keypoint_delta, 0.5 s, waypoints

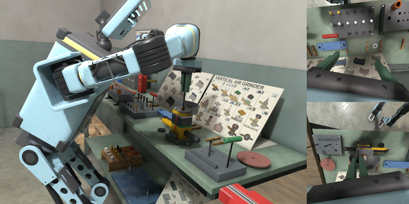R 142 166 927, 1 100 -2, -68 3 73, 9. L 19 152 1435, 2 100 1, -18 0 98, 106. Base. Camera 407, 2 24 97, 100 -7 0

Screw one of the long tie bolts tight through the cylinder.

R500507500495499507506499495 L500500500
